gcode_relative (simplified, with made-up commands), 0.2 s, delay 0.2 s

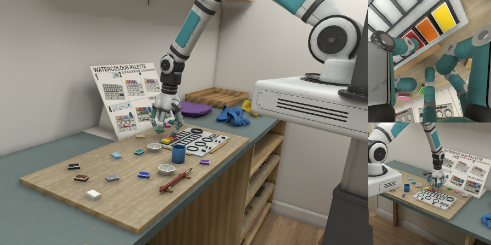R 602 38 49, 5 1 -100, 97 22 5, 34, tips 0 -39 145, 26 -8 108, 10 15 146, -11 15 146, -26 -8 109. Base. Camera -186 875 406, 62 -74 -27, -75 -65 9

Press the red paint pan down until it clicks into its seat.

G91 G1 X0.3 Y0.0 Z5.7 A0.1 B0.1 C0.2 S38.0
M100 (thumb) 0.0 -1.2 1.7
